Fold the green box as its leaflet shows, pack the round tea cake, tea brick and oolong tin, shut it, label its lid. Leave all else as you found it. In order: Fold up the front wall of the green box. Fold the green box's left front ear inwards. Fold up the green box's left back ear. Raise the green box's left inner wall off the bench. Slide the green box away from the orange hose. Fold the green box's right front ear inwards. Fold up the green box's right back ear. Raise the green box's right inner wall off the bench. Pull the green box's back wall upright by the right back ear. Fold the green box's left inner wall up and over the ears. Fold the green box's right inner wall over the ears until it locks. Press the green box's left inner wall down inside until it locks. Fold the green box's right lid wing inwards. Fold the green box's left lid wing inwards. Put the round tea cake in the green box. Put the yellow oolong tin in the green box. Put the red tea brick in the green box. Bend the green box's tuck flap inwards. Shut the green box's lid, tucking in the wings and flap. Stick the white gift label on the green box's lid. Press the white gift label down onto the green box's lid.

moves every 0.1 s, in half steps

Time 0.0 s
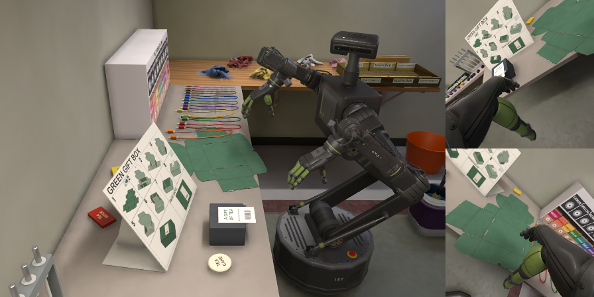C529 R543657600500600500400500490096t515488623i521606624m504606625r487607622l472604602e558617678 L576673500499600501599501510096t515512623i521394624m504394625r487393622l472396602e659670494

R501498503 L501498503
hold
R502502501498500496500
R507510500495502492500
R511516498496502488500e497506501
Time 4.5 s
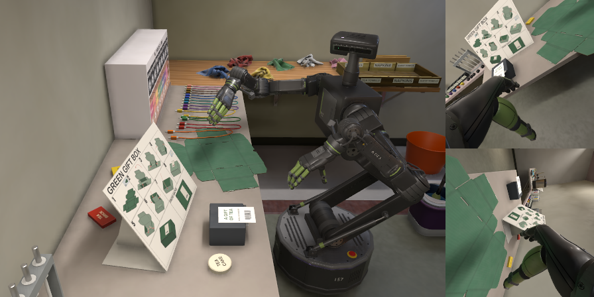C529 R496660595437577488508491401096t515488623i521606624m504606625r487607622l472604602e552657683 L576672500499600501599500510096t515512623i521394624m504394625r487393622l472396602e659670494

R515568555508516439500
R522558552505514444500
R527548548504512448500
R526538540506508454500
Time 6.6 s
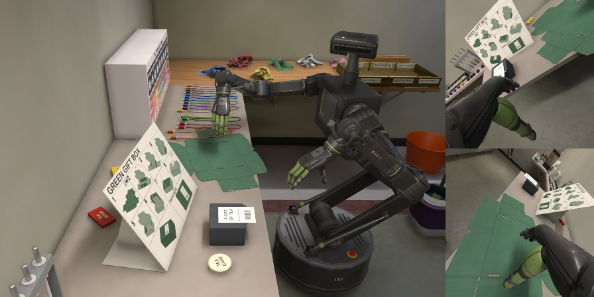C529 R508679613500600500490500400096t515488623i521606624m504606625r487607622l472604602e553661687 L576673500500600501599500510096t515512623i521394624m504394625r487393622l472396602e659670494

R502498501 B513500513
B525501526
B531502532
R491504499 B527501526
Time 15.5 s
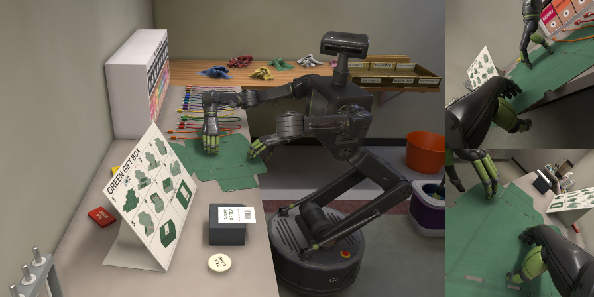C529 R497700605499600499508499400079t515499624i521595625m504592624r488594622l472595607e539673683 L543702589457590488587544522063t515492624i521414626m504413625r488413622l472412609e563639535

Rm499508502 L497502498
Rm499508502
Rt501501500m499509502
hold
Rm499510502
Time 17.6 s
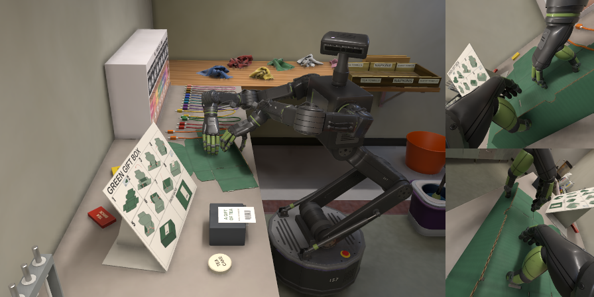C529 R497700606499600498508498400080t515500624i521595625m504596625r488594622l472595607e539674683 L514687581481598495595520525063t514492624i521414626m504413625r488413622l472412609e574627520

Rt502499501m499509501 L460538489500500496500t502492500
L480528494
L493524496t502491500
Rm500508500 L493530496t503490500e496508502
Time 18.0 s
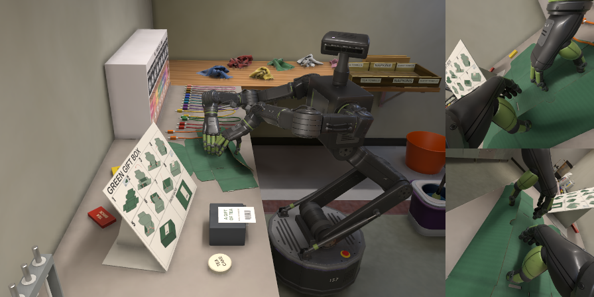C529 R497700606498600498508498400080t514500624i521595625m503596625r488594622l472595607e539674683 L510691580484599495595517525065t514494624i521414626m504413625r488413622l472412609e573630521

L493532496
Rt503498500
Rm501507501 Lt505490501
Rt503498500m501506501 Lt505490501
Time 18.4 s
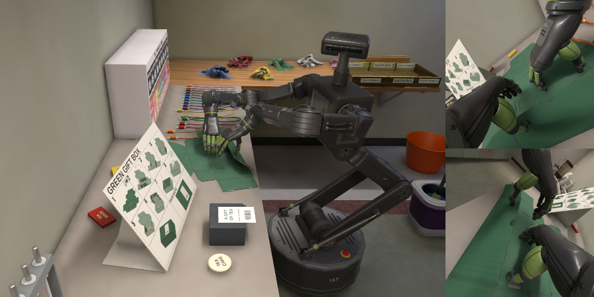C529 R497700606498600498508499400081t514500624i521595625m503597625r488594622l472595607e539674683 L509691580485599496596516525065t513494623i521414626m504413625r488413622l472412609e573629521

Rt503498500 Lt506489501
Rm501505501
Rt503498500 L505512496498500506500
Rm501504501 L525480502496500510500t507489502
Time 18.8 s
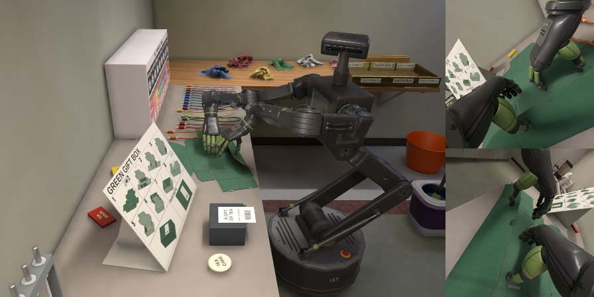C529 R497700605498600498508498400081t514499624i521595625m504597625r488594622l472595607e539674683 L510691580485599496596516524064t513493624i521414626m504413625r488413622l472412609e573629521

Rt503498500 L546460510497498512500t506491501
L568466520t504495501e511472498
Rm500504502 L579490510500502500500t498500500i500508500m500505500r500505500l500504500e515480491
Rt502500500 L575512486501506491500t496504499
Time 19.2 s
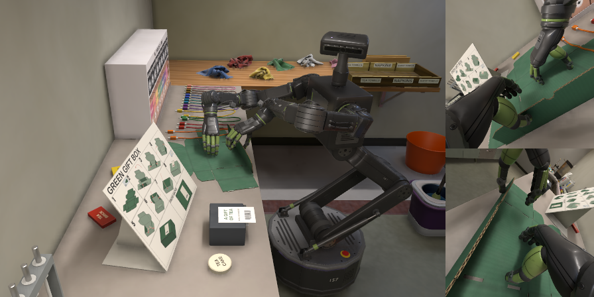C529 R497700605499600498508498400082t516498624i521595625m505596625r488594622l472595607e539674683 L523685582480598495595520524054t519484625i521415626m504414625r488414622l473413610e576624519

Rm499503502 L563526457502510485500t496505499i500503500m500505500r500505500
L547530430504514479500t498502499i500500499m500501500r500505500l500504500
Rt501500500 L530534422503516476500t499494499i500502499m500501499
L512542432503514481500t499497500i500503500m500503500l500502500e565526446
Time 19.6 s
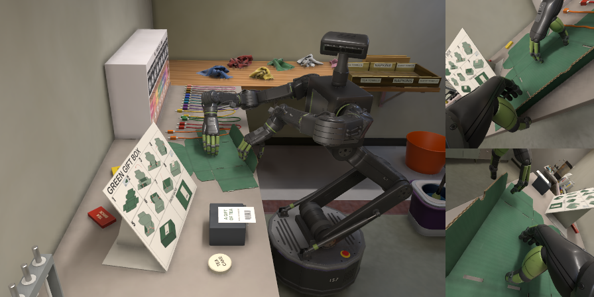C529 R497700605499600498508498400082t516498624i521595625m504595625r488594622l472595607e539674683 L535691569494600498599506515053t515487624i521420625m504418625r488420622l473418610e590630504

Rm499503501 L501540453501508487500t500494500i500504500m500503500l500501500
L498520480t500501500i500501500
Rt501502500 Lt500501500
L497500501500500500500i500499500
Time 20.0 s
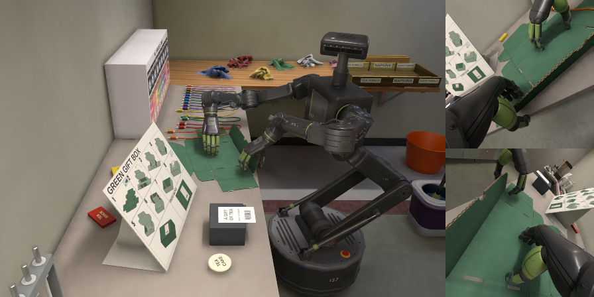C529 R497700605499600498508498400082t515498624i521595625m504595625r488594622l472595607e539674683 L535697563500600499599500511047t515484624i521423625m504421625r488421622l473419610e596632500

hold
Rm499502502
Rt501502501 L483498496
Rt501503501 L454496487
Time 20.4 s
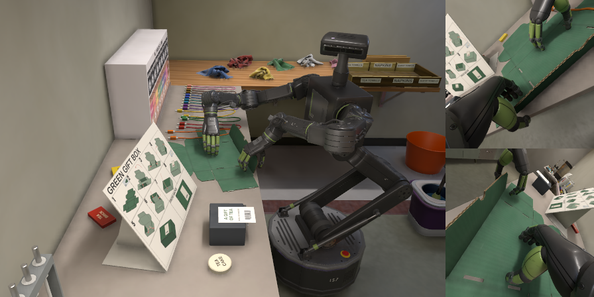C529 R497700605499600498508498400082t515498624i521595625m504595625r488594622l472595607e539674683 L534697563500600499599501511048t515485624i521422625m504421625r488421622l473419610e595632500

Rm500501501 L433494486
L427488499
L430484517t500499500
Rt502504501 L436484538e449482543
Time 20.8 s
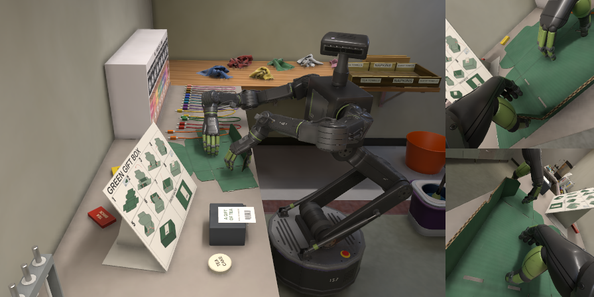C529 R497700605499600498508498400082t515498624i521595625m504595625r488594622l472595607e539674683 L520695562500600500599500511049t515486624i521422625m504421625r488421622l473419610e589632505

L459486524499498502500
R501526506 L500490474499494502500t501498500
Rt501504501 L534494432500492500500t501498500
Rt501504500 L549496420500492500500
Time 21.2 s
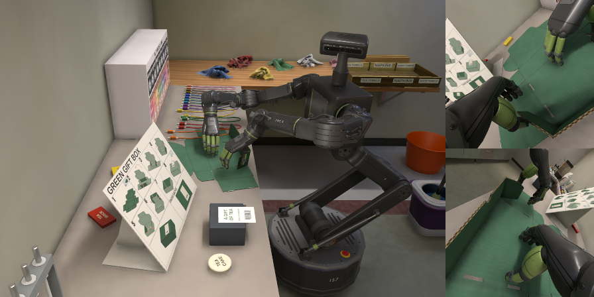C529 R497700605499600498508498400081t516499625i521595625m504596625r488594622l472595607e539674683 L518692558499600499599501515048t515485624i521422625m504421625r488421622l473419610e591631504

Rm499500502 L560498436500494500500
Rt500503501i500498501m500499501 L573496471500496500500t500501500e569504463
Rt500507501i500496501m500497501 L585494497t500501500
Rt500505501i500497501 L587494515
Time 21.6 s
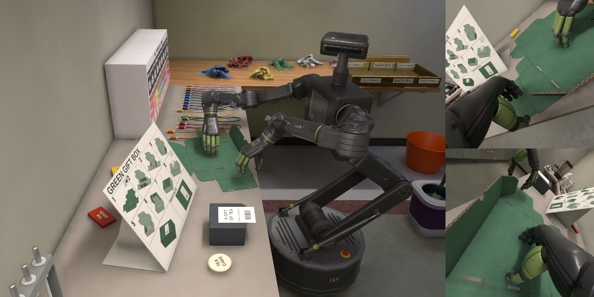C529 R497700605499600498508498400081t515498625i521593626m504595625r488594622l472595607e539674683 L534692550499600499598502518047t515485624i521422625m504421625r488421622l473419610e606633495

Rt500507500i500498500 L564496533
Rt500510501i500496501m500497501 L516498557
Ri500496500 L473500566500496500500e421472542
Rt501509501i500497500 L446502551499490502500e421474547
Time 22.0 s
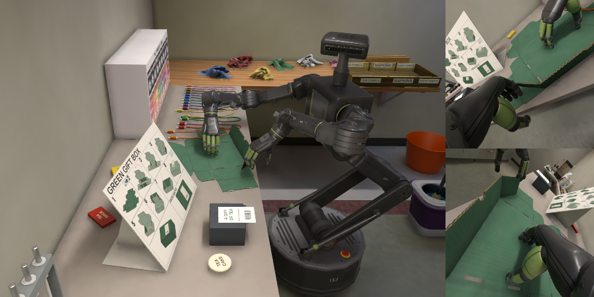C529 R497700605499600498508498400081t515498624i521593626m504595625r488594622l472595607e539674683 L539691560498600499598502519048t515485624i521422625m504421625r488421622l473419610e600630498

Rt501508501 L440500542498490503500
Rt500507500i500498500 L451500547499494502500i500499500
Rt500506501i500499501m500498501 L465500556501496503500
Rt500505500 L473500561
